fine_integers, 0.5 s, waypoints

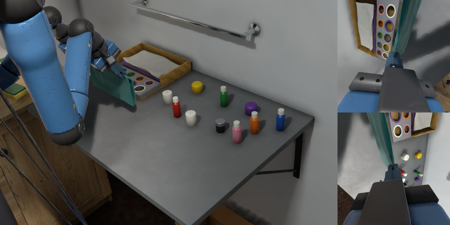R 439 -44 177, 46 -5 -88, 88 -8 47, 4. L 458 145 177, 46 -4 -89, -88 8 -47, 4. Base. Camera -323 -1035 846, 57 59 -57, 65 -75 -12
43867,-4378,17707,20269,18514,4525,406,45775,14463,17672,-18681,20470,-5054,404,0,0,0

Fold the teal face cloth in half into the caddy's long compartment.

49532,1581,17921,19410,17691,5609,0,51414,20423,17953,-17962,19571,-6266,0,6,15,3
